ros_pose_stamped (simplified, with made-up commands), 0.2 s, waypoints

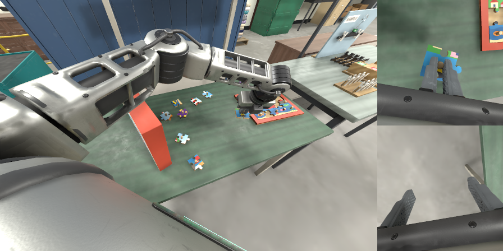R 372 -358 320, 0 0 -100, 77 64 0, 88. L 558 -25 171, 37 16 -92, 39 -92 0, 10. Base. Head 24 51. Camera 110 31 546, 57 26 -78, 41 -91 0
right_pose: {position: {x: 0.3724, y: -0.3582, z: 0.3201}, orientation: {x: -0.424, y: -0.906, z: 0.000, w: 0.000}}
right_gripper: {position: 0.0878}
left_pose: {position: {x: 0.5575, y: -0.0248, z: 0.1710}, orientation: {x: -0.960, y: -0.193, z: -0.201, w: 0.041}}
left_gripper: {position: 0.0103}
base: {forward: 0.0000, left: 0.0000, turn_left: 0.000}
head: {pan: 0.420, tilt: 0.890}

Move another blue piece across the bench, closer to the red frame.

right_pose: {position: {x: 0.3724, y: -0.3584, z: 0.3201}, orientation: {x: -0.424, y: -0.906, z: 0.000, w: 0.000}}
left_pose: {position: {x: 0.5567, y: -0.0250, z: 0.1081}, orientation: {x: -0.960, y: -0.192, z: -0.202, w: 0.040}}
left_gripper: {position: 0.0002}
